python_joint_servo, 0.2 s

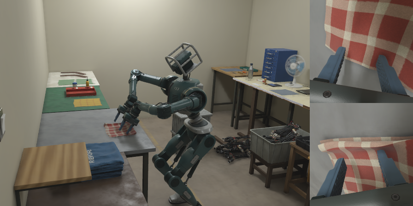R joints 106 29 -120 109 -118 61 1, 519 -104 832, 52 1 -85, -85 0 -52, 50. L joints 89 30 -99 108 54 -76 -7, 519 83 833, 53 0 -85, -85 2 -53, 51. Torso joints 289. Base. Camera 926 2000 1639, -30 -91 -29, -95 31 2
right.servo_j([1.853, 0.510, -2.088, 1.909, -2.060, 1.062, 0.023])
right.gripper.move(0.050)
left.servo_j([1.551, 0.531, -1.724, 1.885, 0.944, -1.329, -0.122])
left.gripper.move(0.051)
torso.move(0.289)
base.move(0.000, 0.000, 0.000)

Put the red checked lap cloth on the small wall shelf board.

right.servo_j([1.852, 0.509, -2.089, 1.908, -2.061, 1.061, 0.023])
right.gripper.move(0.051)
left.servo_j([1.549, 0.531, -1.726, 1.884, 0.943, -1.327, -0.121])
base.move(-0.008, 0.000, 0.000)
